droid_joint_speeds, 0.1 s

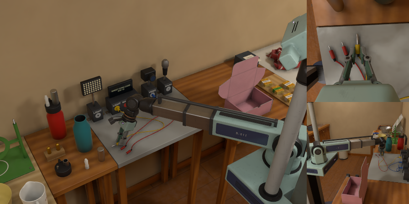R joints -34 87 103 134 21 -74 -60, 626 484 20, 0 41 -91, 100 1 0, 13. Torso joints 654. Base. Camera -533 1011 1248, 67 -42 -61, -53 -85 0

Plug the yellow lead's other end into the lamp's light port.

[0.00, 0.04, 0.003, 0.002, 0.00, -0.04, 0.01, 1.00, 0.000, 0.000, 0.000, 0.00]
